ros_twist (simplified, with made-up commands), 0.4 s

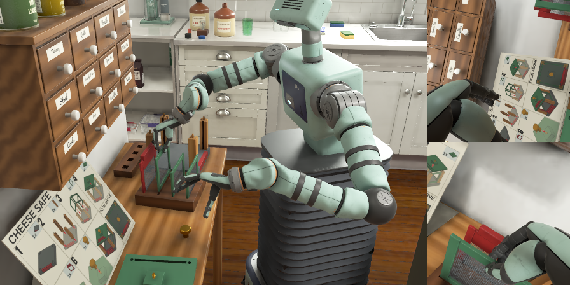R 571 -6 910, 15 30 -94, 90 -43 1, 1, tips 13 33 104, 18 46 105, 4 47 105. L 543 351 939, 69 15 -71, -64 58 -50, 81, tips 13 10 103, 18 -89 104, 3 -90 105. Base. Camera 712 1263 1583, -22 -86 -45, -97 24 0

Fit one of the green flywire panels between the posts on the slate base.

right_twist: {linear: {x: -0.030, y: -0.103, z: 0.140}, angular: {x: 0.00, y: -0.02, z: 0.00}}
right_gripper: {position: 0.000}
right_thumb: {thumb_x: 0.000, thumb_y: 0.000, thumb_z: 0.000}
right_index: {index_x: 0.000, index_y: 0.000, index_z: 0.000}
right_middle: {middle_x: 0.000, middle_y: 0.000, middle_z: 0.000}
left_twist: {linear: {x: 0.000, y: 0.000, z: 0.000}, angular: {x: 0.00, y: 0.00, z: 0.00}}
left_gripper: {position: 0.081}
left_thumb: {thumb_x: 0.000, thumb_y: 0.000, thumb_z: 0.000}
left_index: {index_x: 0.000, index_y: 0.000, index_z: 0.000}
left_middle: {middle_x: 0.000, middle_y: 0.000, middle_z: 0.000}
cmd_vel: {linear: {x: 0.000, y: 0.000}, angular: {z: 0.000}}
